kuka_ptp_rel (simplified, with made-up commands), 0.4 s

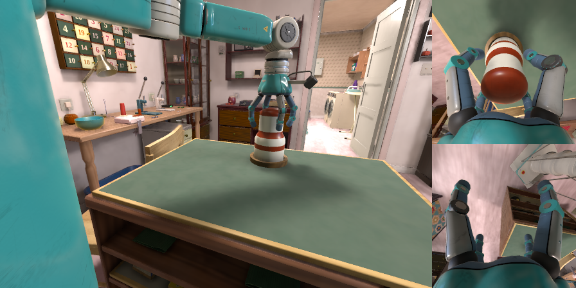R joints 95 73 -63 122 116 -98 -17, 347 -236 1239, 0 0 -100, 0 100 0, 126, tips 0 -73 123, 72 0 123, 0 72 123, -72 0 123. L joints 83 63 -82 65 -80 85 -102, 563 413 1097, 0 0 -100, -50 -86 0, 85, tips 0 49 123, 49 0 123, 0 -49 123, -49 0 123. Torso joints 561. Base. Head 54 17. Camera 131 76 1200, 56 77 -30, 81 -59 0

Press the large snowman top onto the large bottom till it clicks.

R: PTP_REL {A1 0.00, A2 -0.07, A3 -0.03, A4 -0.07, A5 -0.03, A6 -0.01, A7 -0.01}
L: PTP_REL {A1 7.03, A2 0.44, A3 1.81, A4 -3.69, A5 1.31, A6 8.81, A7 -1.68}
L: GRIP(92.5)
